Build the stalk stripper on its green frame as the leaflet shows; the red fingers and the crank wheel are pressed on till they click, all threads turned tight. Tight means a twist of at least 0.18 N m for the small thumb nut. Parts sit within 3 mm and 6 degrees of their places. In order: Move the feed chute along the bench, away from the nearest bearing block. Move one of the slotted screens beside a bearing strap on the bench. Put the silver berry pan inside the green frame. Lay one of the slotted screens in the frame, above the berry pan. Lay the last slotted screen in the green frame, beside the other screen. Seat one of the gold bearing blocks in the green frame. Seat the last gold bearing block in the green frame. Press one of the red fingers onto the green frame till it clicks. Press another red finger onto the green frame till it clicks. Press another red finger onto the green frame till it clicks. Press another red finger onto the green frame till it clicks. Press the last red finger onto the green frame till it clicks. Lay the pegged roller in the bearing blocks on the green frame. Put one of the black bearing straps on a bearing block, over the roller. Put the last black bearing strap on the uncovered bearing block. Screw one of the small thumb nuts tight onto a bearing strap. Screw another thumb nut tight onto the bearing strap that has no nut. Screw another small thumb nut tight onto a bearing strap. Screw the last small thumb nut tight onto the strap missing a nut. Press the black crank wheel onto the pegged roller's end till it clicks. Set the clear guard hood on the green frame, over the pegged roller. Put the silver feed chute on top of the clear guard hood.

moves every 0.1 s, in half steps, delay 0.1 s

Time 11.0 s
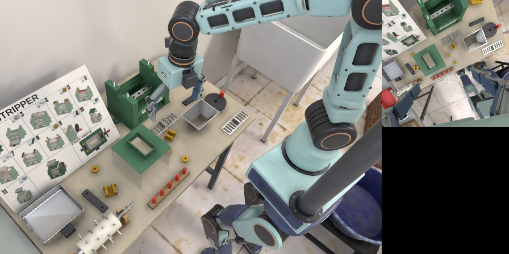C553 R516668393500600501580500560138e594561374

hold
R500506500
R500518500e500518500
R500536500e500536500
R500546500e500544500
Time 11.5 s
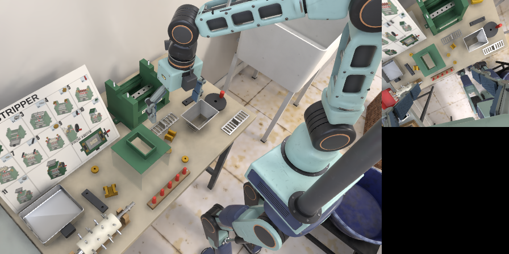C553 R516671393500600501580500560138e593563374

R500552500e497544500
R500550500e497544500
R500542500e500542500
R500532500e504540499
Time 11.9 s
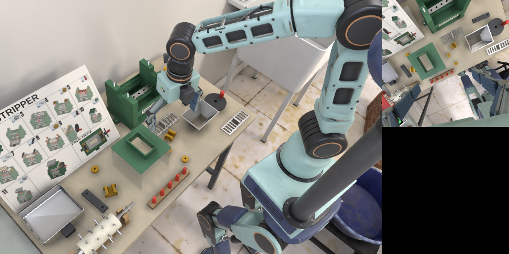C553 R516682393500600501580500560138e593572374

R500520500e506532500
hold
hold
hold
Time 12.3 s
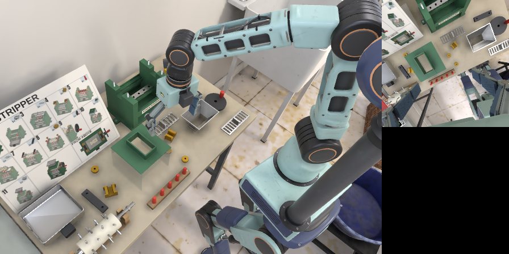C553 R516686393500600501580500560138e594579374

hold
hold
B499500505
B497499519
B495497536
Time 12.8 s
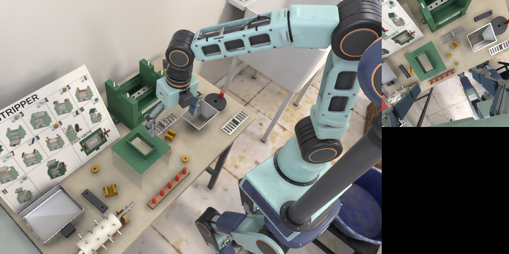C553 R516686392500600501579500561138e594579374

B493496550
B492496555
B493496551
B495497538
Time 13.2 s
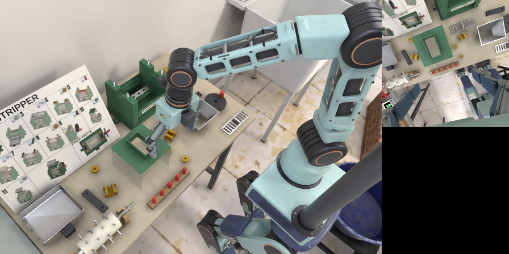C553 R517686372500600501568499573138e596579368

B498498520
hold
hold
hold
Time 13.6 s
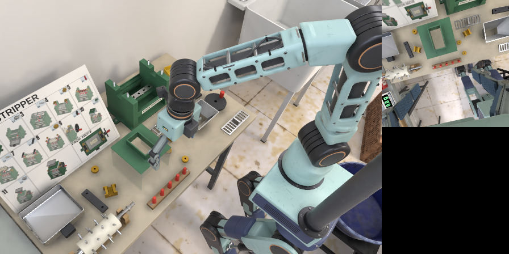C553 R518686369500600501565499576138e597579366

hold
R504486509500506500500
R507474522500514500476
R514486539500524500500
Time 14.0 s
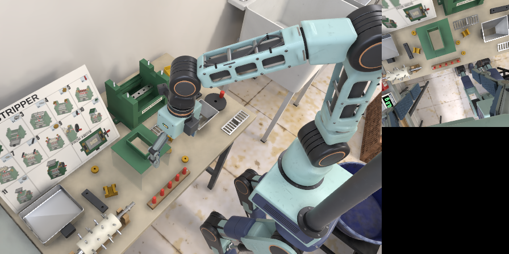C553 R518683371500600501569500572137e599578367

R521508553500532500500
R521524560500534500500
R522528562500536500500
R521528560500536500500
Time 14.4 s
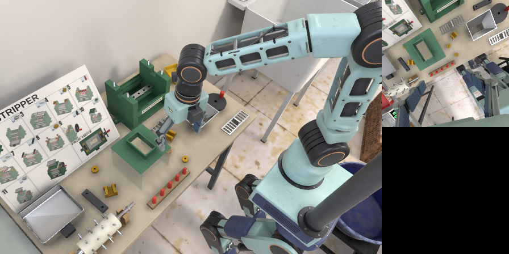C553 R523687383500600500585500553114e601578370

R521528560500536500500
R523528559500536500500
R523530559500536500500
R523530559502536499500
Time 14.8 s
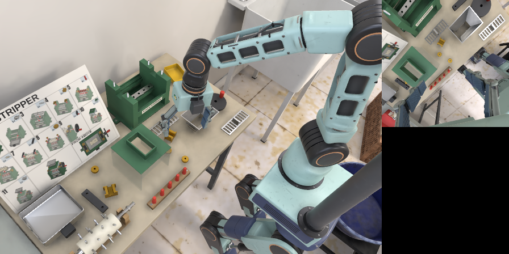C553 R527692395500600500595500531114e600578371

R521530560502536499500
R520528559500534500500
R521528560501536502500
R522530562503536501500
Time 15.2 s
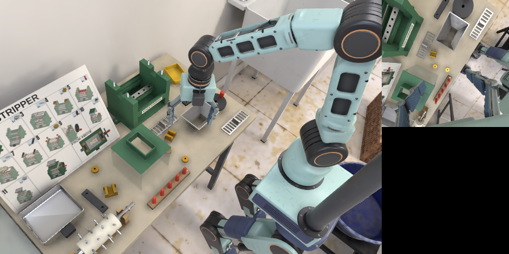C553 R532698408500600500600500504114e596579373

R524530561502536499500
R522528558500536500500
R521528560500536500500
R521528560500536500500
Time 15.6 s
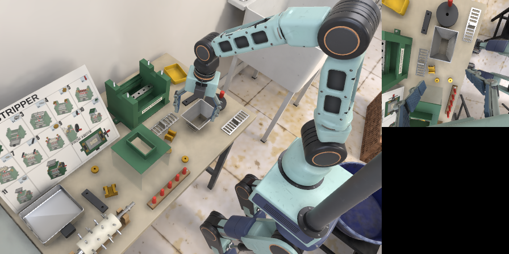C553 R537705421500600500597500476114e591580376

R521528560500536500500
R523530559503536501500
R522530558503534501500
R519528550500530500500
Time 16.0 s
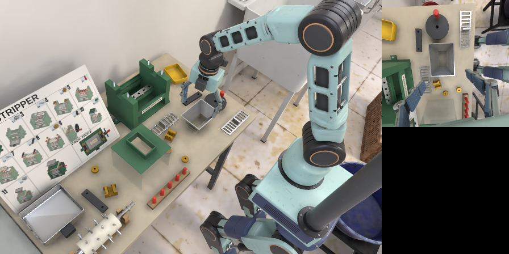C553 R543712435500600500585500447114e583585383

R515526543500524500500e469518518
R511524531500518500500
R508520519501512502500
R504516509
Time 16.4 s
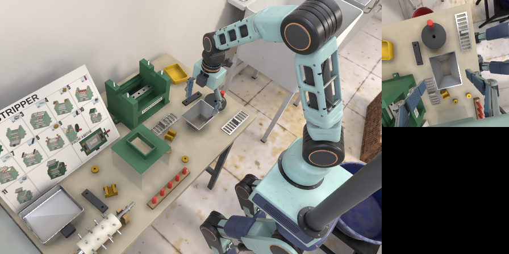C553 R545717442500600499577500436114e578588386

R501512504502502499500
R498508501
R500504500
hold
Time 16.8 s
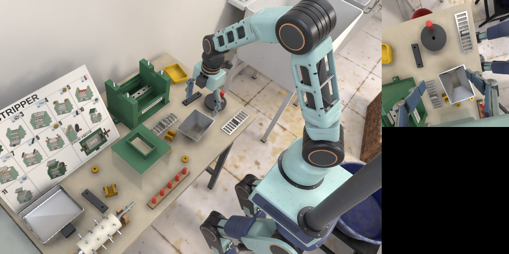C553 R546719443500600500576500435114e576589387

hold
hold
R494500477500494500500
R488498457500490500500
R487498448500488500500
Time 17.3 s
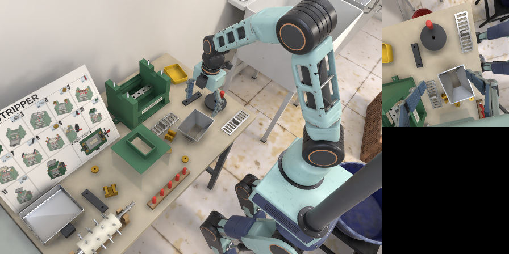C553 R545719441500600500577500436114e576588386

R488498453500488500500
R491500465498492501500
R493500476498494501500
R496500483
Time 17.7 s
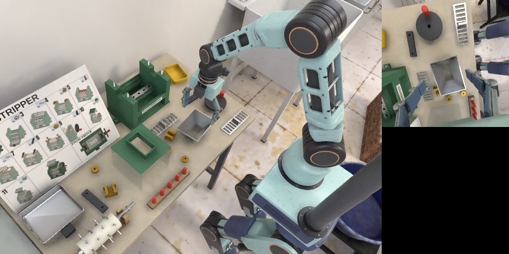C553 R543719431499600500582500443114e579586382

R498498489500498500500
R498500494
R499500496
hold
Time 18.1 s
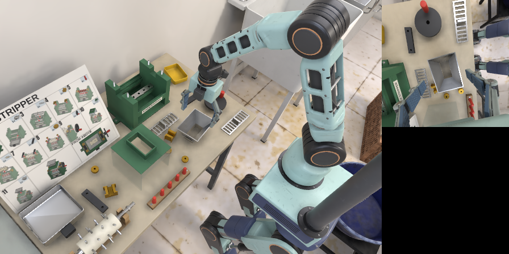C553 R542719429499600500583501444114e580586381

hold
hold
R500520500500498500500
R500540500
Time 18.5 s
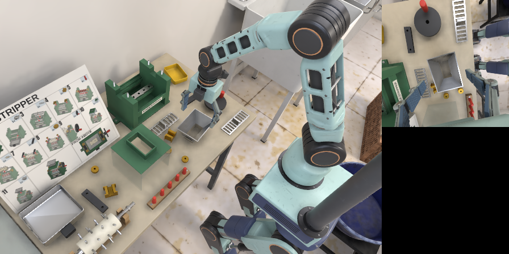C553 R542719429499600500583501444114e580586381

R500548500
R502544499
R502534499
R500524500
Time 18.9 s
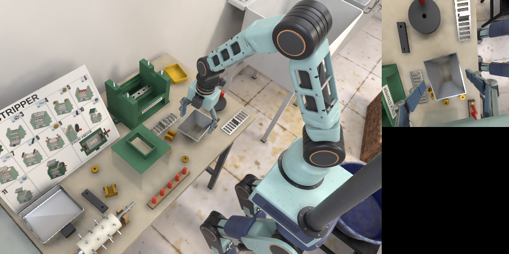C553 R542730429500600500583500445114e573590385

R500516500
R500510500
R500506500
hold
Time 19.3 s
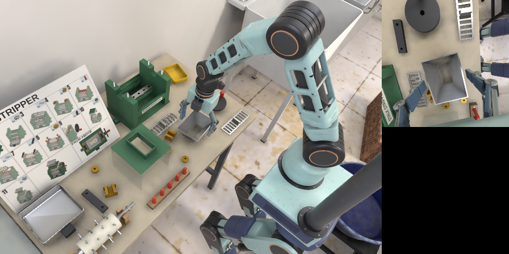C553 R542732429500600500583500445114e571591386

hold
R500500500500500500460
R500500500500500500460
R500500500500500500460
R500500500500500500460
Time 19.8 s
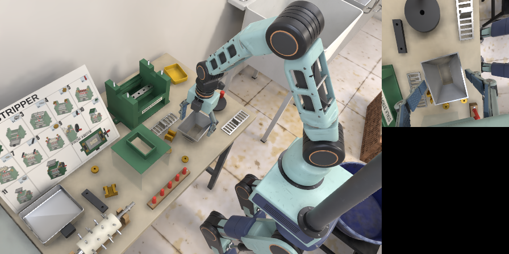C553 R542733429500600500583500445107e571592386

R500500500500500500460
R500500500500500500490
R500500500500500500490
R500500500500500500490
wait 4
R502480499
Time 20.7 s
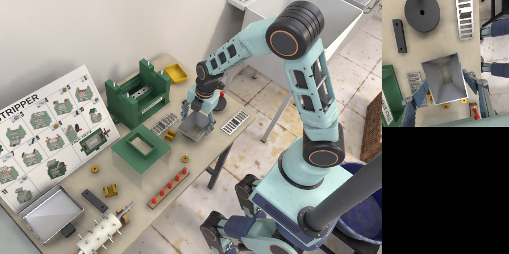C553 R542732429500600500583500445094e571592386

R506456498
R520436494500506500500
R538434484500510500500
R557464477499514498500
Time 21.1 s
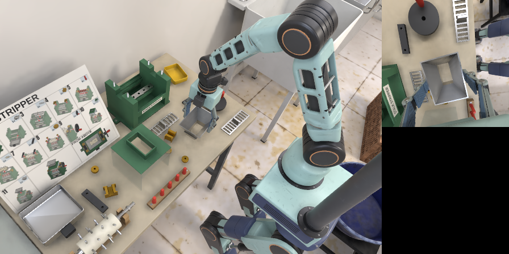C553 R544724428499600500582501443094e578587382

R565500475499516498500
R545526484501512497500
R522536493
R506534498499502498500
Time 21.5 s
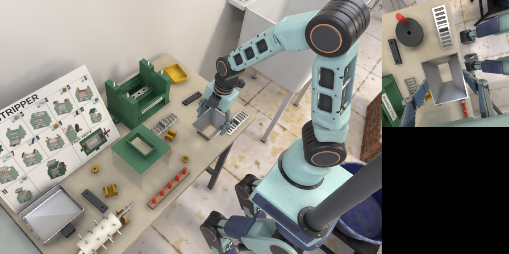C553 R556722423499600500576501435094e587583379

R503524501
R500512500
R500508500
R500506500
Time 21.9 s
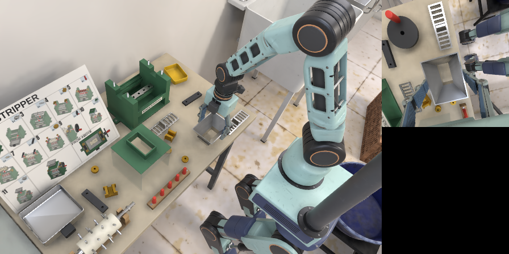C553 R556728423500600500576500435094e582585382

hold
hold
hold
R500500500
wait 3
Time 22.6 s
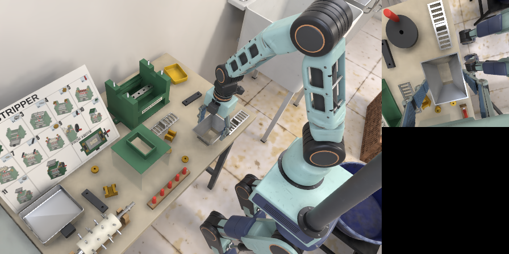C553 R556729423500600500576500435094e581585382

R500502500
R500506500
R501510502
R501510502
R500510500
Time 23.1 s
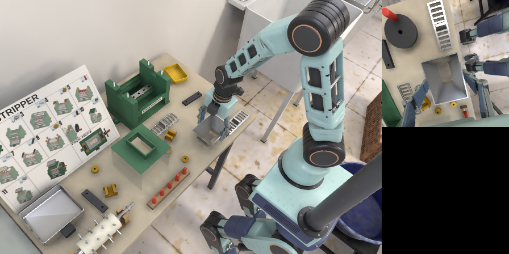C553 R557730423500600500576500435094e580586383

R502510499
R502512499
R500510500
R500500500
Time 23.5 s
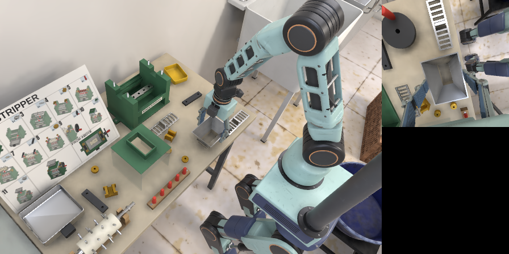C553 R557733423500600500576500435094e578587384

hold
hold
hold
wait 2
R498500501500500500512
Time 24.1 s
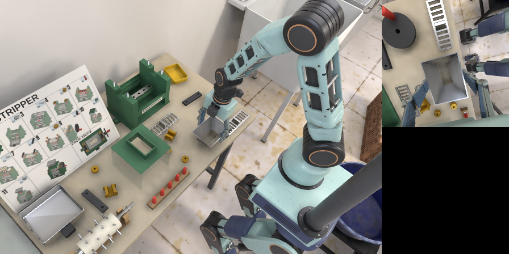C553 R557733423500600500576500435094e579587384

hold
hold
hold
hold
R500484500
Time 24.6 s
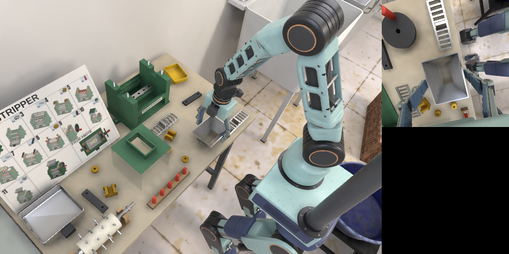C553 R557733423500600500576500435106e578587384

R500458500498498501460
R493432500498492501460
R483418504500484500460
R474430508502476499460
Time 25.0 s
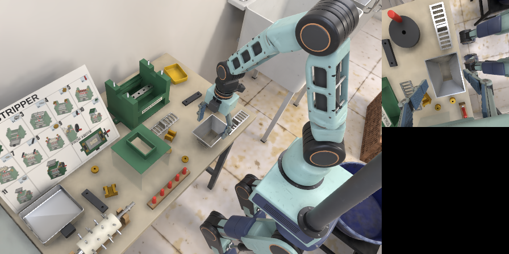C553 R556724423499600499577500437099e585583381

R468460510500468500460
R463484510500464500460
R462496511500464500468
R462500511500464500500
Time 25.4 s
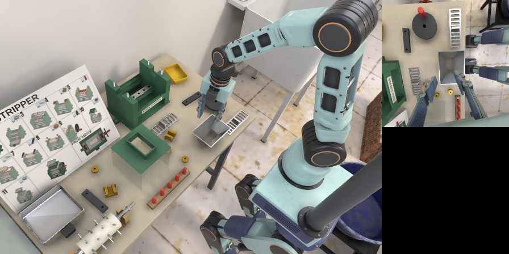C553 R549714425499600500590501456044e590581379

R462500511500462500500
R462500511500462500500
R463500510500464500500
R463500510501464502500
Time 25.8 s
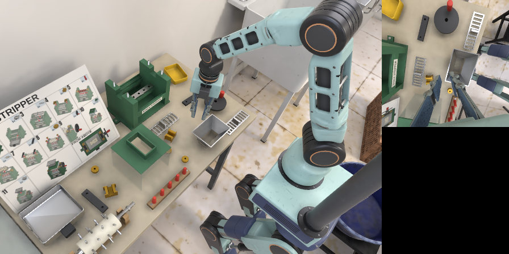C553 R541714428500600499598500483026e584584381

R462500511501464502500
R462502511501464502500
R462502511500462500500
R463502510500462500500
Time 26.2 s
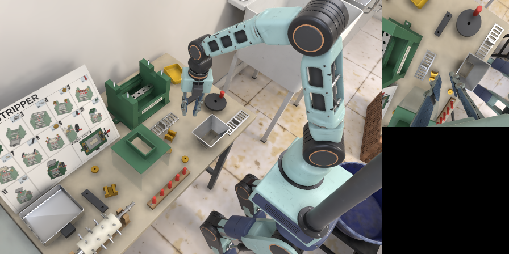C553 R533714430500600500599500510026e580586384

R463502510501464502500
R463504510501464502500
R462502511501464502500
R462504511500464500500
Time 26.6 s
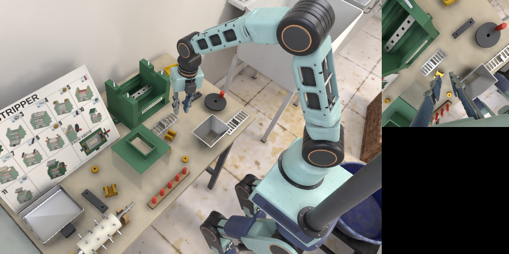C553 R525714433500600500593500538026e575589387

R462504511500464500500
R463508510501464502500
R463512510501464502500
R468526510500468500500
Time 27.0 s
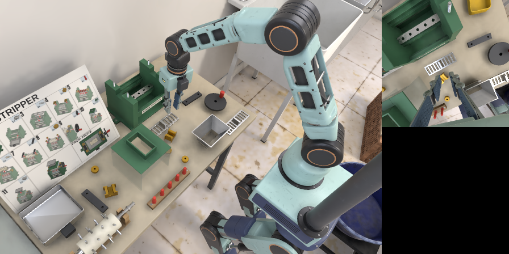C553 R516716435500600500579500562026e571593390

R474546508500474500500
R484548506501484502500
R494536502
R500524500
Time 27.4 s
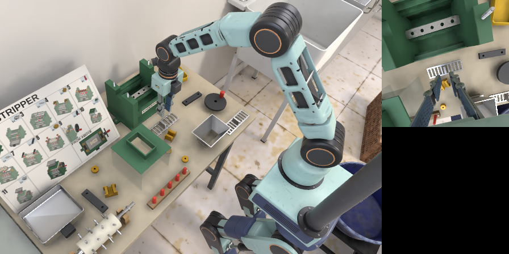C553 R511724437501600500565499576026e565599395

R500516500
R500510500
R500506500
hold
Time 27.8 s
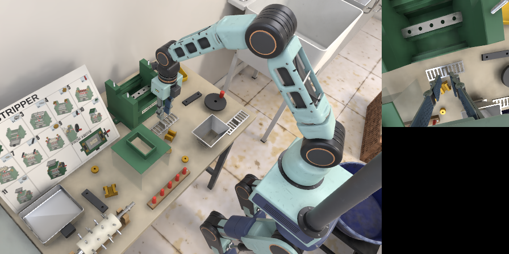C553 R511728437500600501565499576026e563600396

hold
hold
R500520500
R499540498
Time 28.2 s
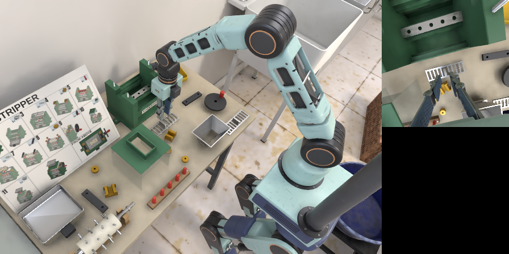C553 R511729437500600501565500576026e562601396

R501550497
R500546500
R500536500
R500524500
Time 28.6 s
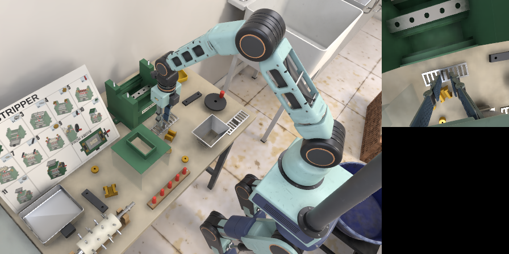C553 R511739437500600501565499576026e559605398

R500514500
R501510502
R500506500
R500504500
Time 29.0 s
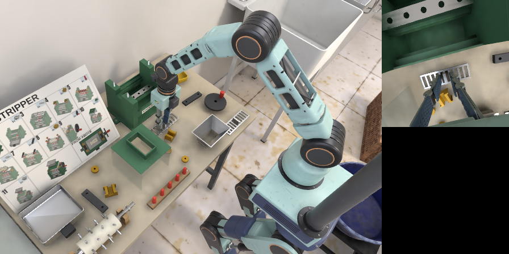C553 R511742437500600501565499576026e557608399

hold
R500500500500500500474
hold
R500500500
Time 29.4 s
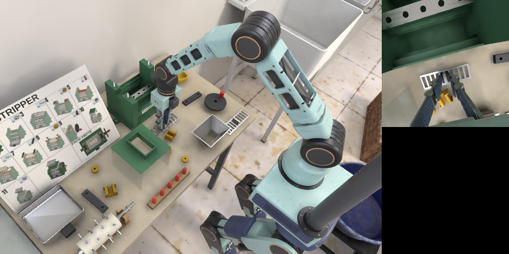C553 R511742437500600501565499576018e557608399

hold
hold
hold
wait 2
R503472501500498500500
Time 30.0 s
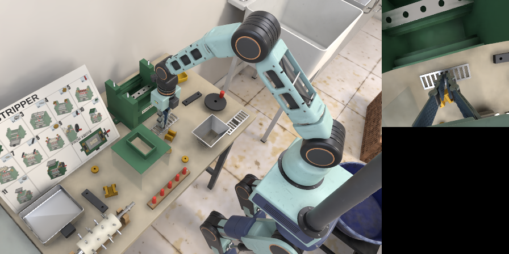C553 R511742437500600501565499576007e557608399

R508444497500494500500
R520432491498480501500
R534438487499468498500
R542452487499464498500
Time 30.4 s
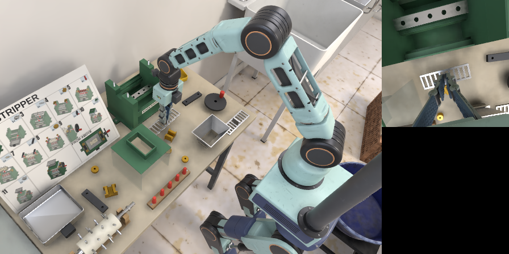C553 R514731435499600500557500582007e566599397

R542464487500462500500
R539472490500462500500
R536474493499462498500
R531474496499462498500
